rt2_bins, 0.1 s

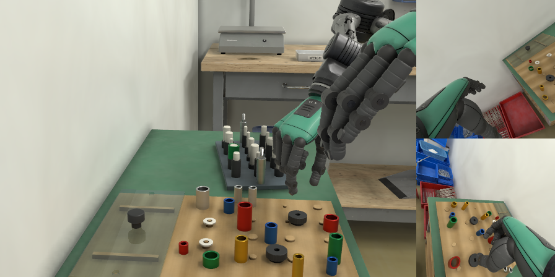R 455 -25 917, -1 -1 -100, 78 62 -1, 21, tips 15 22 124, 15 73 126, 6 43 74, -10 41 66, -21 39 60. L 440 295 1094, 0 1 -100, -100 1 0, 96, tips 15 12 123, 21 -106 124, 4 -106 125, -13 -107 122, -28 -104 102. Base. Camera 603 702 1227, 1 -95 -31, -100 -1 1

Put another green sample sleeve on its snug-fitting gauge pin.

0 122 144 125 128 128 128 200 128 128 128 128 128 128 128 128 128 128 128 128 128 128 128 128 128 128 128 128 128 0 128 128 128 128 128 128 128 128 128 128 128 128 128 128 128 128 128 128
